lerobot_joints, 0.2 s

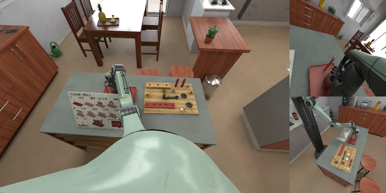R joints -28 39 58 19 -66 -26, 679 408 135, -7 3 -100, 61 79 -2, 27, tips 21 25 131, 22 88 132, 8 54 76, -14 52 67. Torso joints 802. Base. Head 11 56. Camera 100 14 910, 55 11 -83, 19 -98 0
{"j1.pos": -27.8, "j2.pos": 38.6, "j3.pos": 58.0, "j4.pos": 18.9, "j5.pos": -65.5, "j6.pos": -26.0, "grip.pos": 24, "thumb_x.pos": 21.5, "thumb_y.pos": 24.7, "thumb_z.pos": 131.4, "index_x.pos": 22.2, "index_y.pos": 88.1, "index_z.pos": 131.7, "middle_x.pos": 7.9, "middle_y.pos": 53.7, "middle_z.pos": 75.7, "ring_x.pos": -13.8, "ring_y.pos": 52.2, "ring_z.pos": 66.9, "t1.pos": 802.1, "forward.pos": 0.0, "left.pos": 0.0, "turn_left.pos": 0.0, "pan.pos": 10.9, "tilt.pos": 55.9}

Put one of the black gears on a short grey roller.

{"j1.pos": -27.9, "j2.pos": 38.4, "j3.pos": 57.0, "j4.pos": 19.0, "j5.pos": -64.2, "j6.pos": -26.3, "grip.pos": 10, "thumb_x.pos": 23.3, "thumb_y.pos": 47.6, "thumb_z.pos": 123.1, "index_x.pos": 25.8, "index_y.pos": 67.0, "index_z.pos": 122.6, "middle_x.pos": 7.9, "middle_y.pos": 53.2, "middle_z.pos": 76.5, "ring_x.pos": -13.8, "ring_y.pos": 51.4, "ring_z.pos": 67.6, "t1.pos": 802.2, "forward.pos": 0.2, "left.pos": 0.0, "turn_left.pos": 0.0, "pan.pos": 10.9, "tilt.pos": 55.9}
